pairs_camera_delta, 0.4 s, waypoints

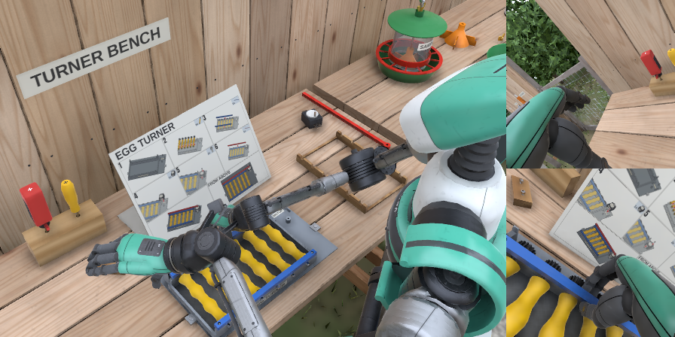R -83 187 1339, -2 71 71, -68 -53 51, 11, tips 15 34 124, 23 60 125, 6 59 125, -10 43 56, -22 42 51. L -229 186 958, -43 59 68, 88 44 17, 96, tips 15 12 123, 21 -106 124, 4 -106 125, -13 -107 122, -28 -104 102. Base. Camera 1123, 1 -72 -70

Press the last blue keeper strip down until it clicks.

R: position x=+1 y=-2 z=-1 rotation rx=-0.3 ry=+0.4 rz=-0.2 grip=+6 thumb thumb_x=+0 thumb_y=-2 thumb_z=+0 index index_x=+0 index_y=+3 index_z=+0 middle middle_x=+0 middle_y=+3 middle_z=+0 ring ring_x=+1 ring_y=-1 ring_z=+0 little little_x=+0 little_y=+0 little_z=+0 | L: position x=+0 y=+0 z=+0 rotation rx=-0.1 ry=+0.2 rz=-0.4 thumb thumb_x=+0 thumb_y=+0 thumb_z=+0 | base forward=+0 left=+1 turn_left=+0.0
